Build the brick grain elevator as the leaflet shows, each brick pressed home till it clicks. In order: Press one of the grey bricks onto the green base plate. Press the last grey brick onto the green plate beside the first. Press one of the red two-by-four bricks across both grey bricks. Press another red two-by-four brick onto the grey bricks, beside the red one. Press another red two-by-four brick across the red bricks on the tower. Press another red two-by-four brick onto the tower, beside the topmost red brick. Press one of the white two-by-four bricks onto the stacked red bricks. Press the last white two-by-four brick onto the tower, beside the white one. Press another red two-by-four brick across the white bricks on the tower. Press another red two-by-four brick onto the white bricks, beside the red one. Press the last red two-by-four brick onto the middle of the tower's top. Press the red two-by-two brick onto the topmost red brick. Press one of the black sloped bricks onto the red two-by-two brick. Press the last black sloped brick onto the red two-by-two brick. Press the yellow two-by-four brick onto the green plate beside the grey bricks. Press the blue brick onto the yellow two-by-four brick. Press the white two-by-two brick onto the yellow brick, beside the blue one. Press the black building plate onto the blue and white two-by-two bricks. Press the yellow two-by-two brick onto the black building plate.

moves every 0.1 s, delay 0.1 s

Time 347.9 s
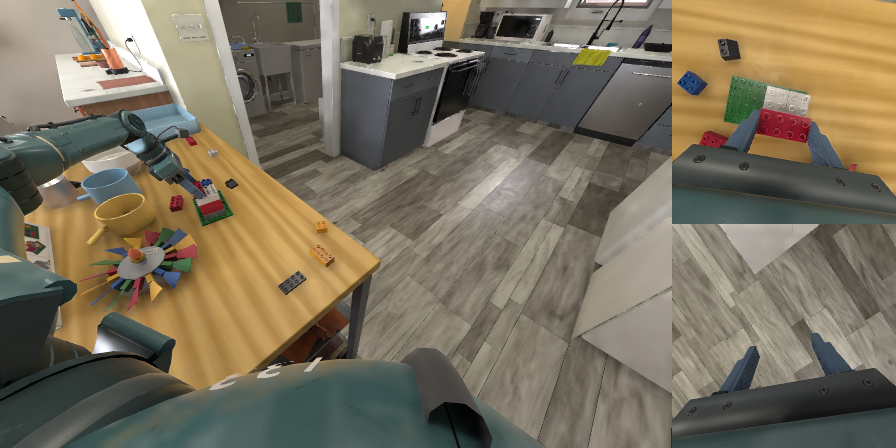C543 R707588268532594512535500406073e635535209 L398598394530593521558500418063e395536310 E520544

L499501501
L499501500
L500501499
hold
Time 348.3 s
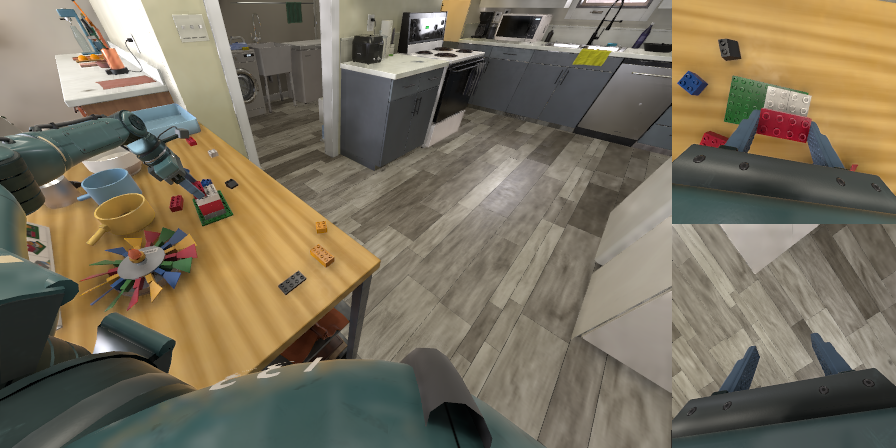C543 R707588268532594512535500406073e635535209 L397598394530593521558500418063e395536310 E520544

L501501500
hold
L500502500
L501508500499500501500
L501514501
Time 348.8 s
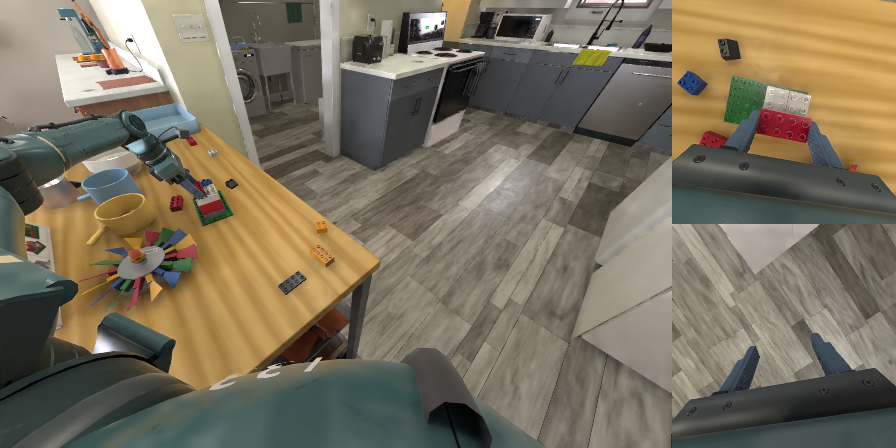C543 R707588268532594512535500406073e635535209 L398599394530593521558500418063e395536310 E520544

L502517501498500502500
L502519501
L502519501499501499500
L502519501500501497500e500503500
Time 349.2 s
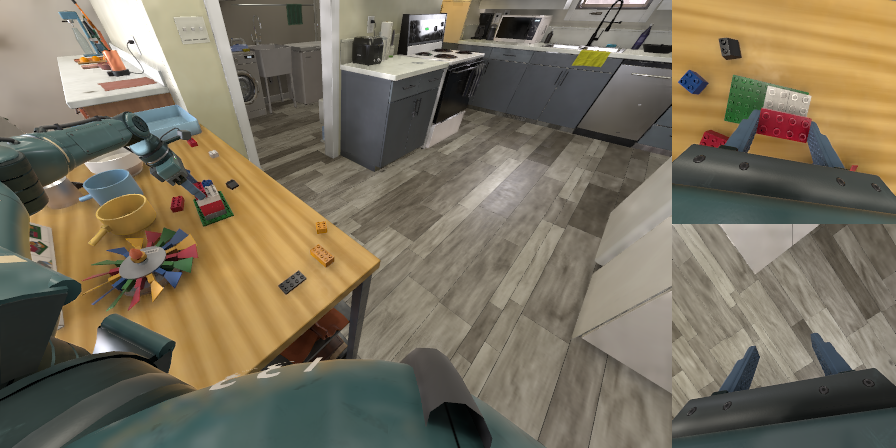C543 R707589268532594512535500406073e635535210 L397599395529593522558501419063e395537312 E520544

hold
hold
L502519501498500501500
L502518501497500502500
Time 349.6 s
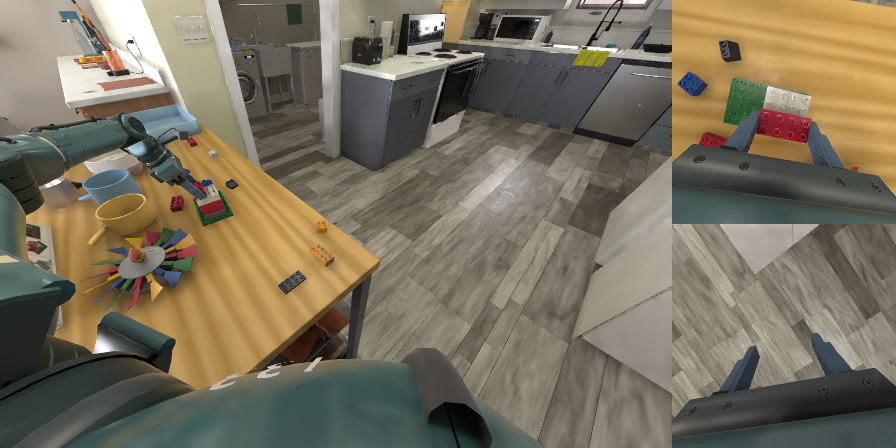C543 R707588268532594512535500406073e635535210 L397599395531592523558501419063e395536311 E520544

L502518501497501503500
hold
hold
L501511500499500501500
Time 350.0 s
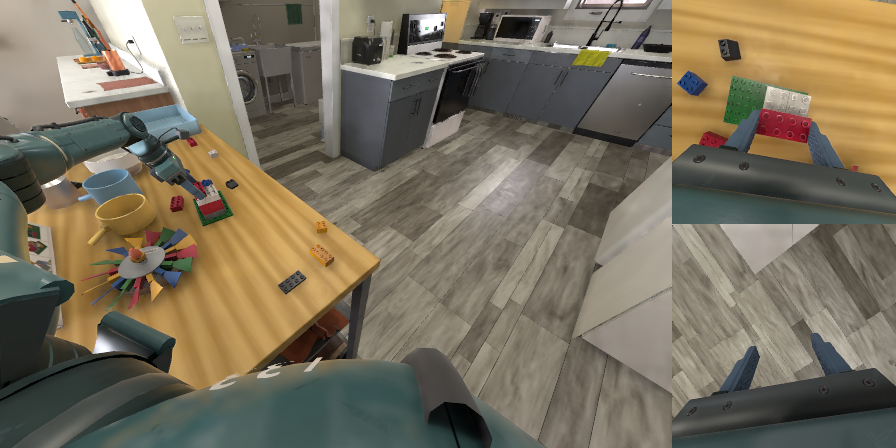C543 R707588268532594512535500406073e635535210 L397599395530593522558500419063e395536312 E520544

L500504500
L499501499499501500500
L498499499
hold
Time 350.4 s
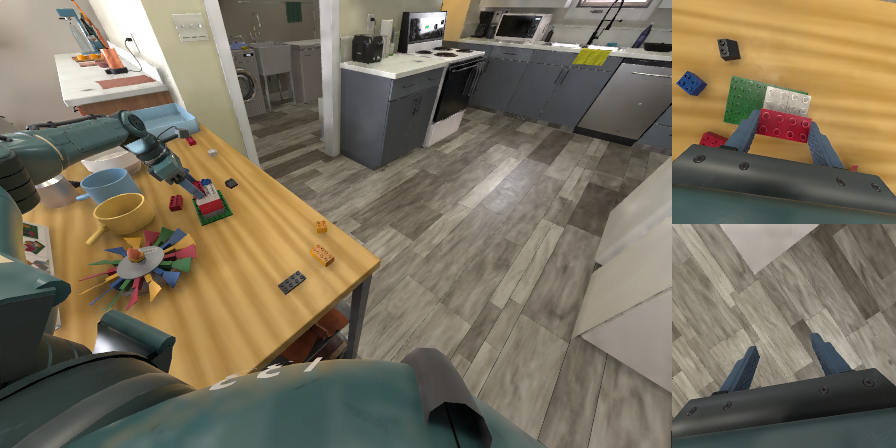C543 R707588268532594512535500406073e635535209 L398598394530593521557500418063e395535310 E520544

L500500500
L500501501
hold
L500501500
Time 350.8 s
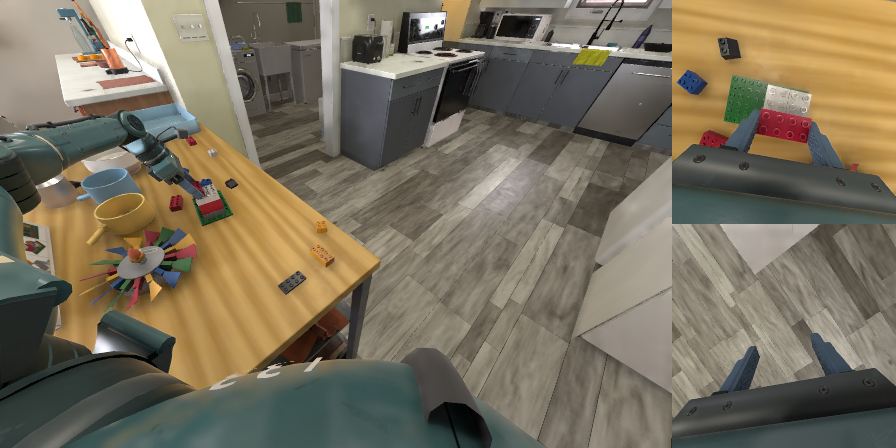C543 R707588268532594512535500406073e635535209 L397598394530593521557500418063e395536310 E520544

hold
L501501499
L501501500
hold
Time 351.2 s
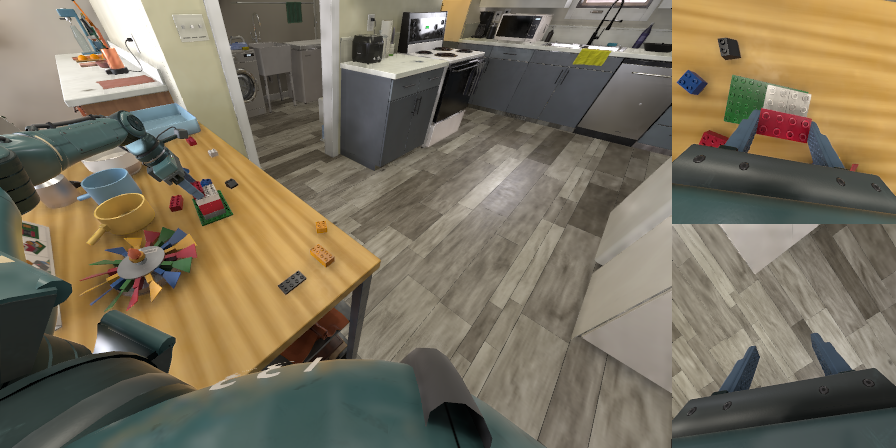C543 R707588268532594512535500406073e635535209 L397598394530593521558500418063e395536310 E520544

hold
L500502501
L500503501
hold
hold
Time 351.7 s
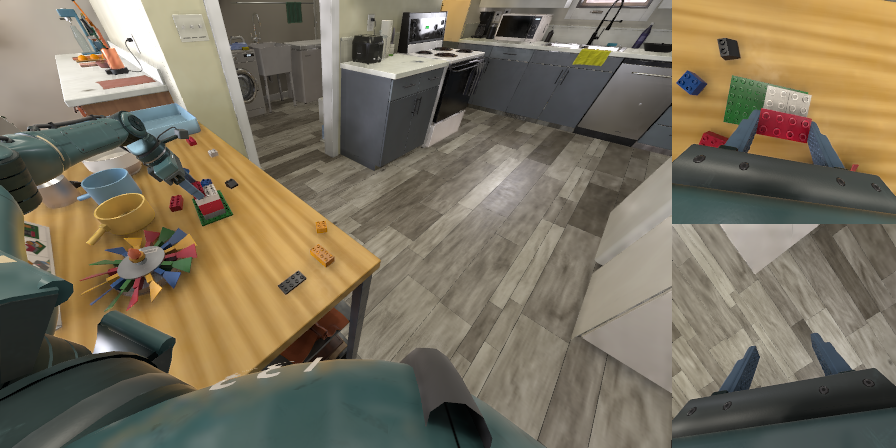C543 R707588268532594512535500406073e635535209 L397599394530593521557500418063e395536310 E520544

L500500500
L500499500
hold
L500500500
L500501501
L499501501
